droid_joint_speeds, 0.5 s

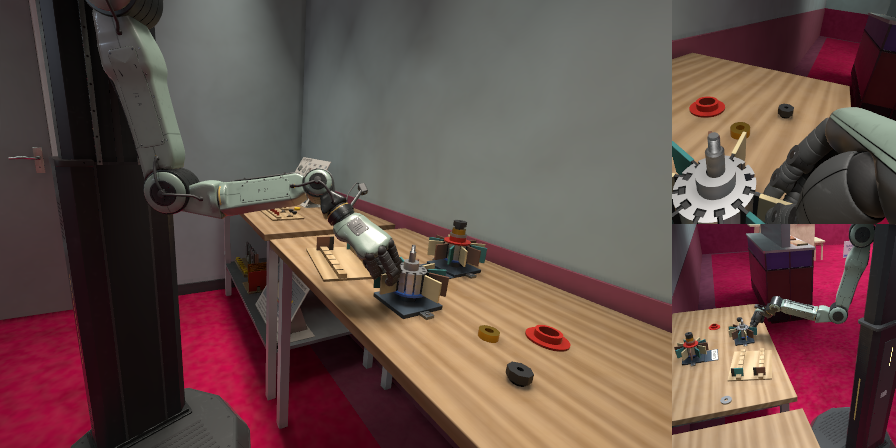R joints -44 5 96 -28 -62 78, 550 362 85, 21 42 -88, 94 -34 6, 0, tips 19 46 149, 31 65 151, 9 66 150, -14 52 67. Torso joints 768. Base. Camera 923 -235 372, -66 71 -24, 73 69 6

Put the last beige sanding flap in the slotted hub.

[-0.33, 0.16, -0.20, -0.50, -0.55, 0.87, 1.00, 0.000, 0.000, 0.000, 0.000, 0.000, 0.000, 0.000, 0.000, 0.000, 0.000, 0.000, 0.000, 0.000, 0.000, 0.000, 0.000]
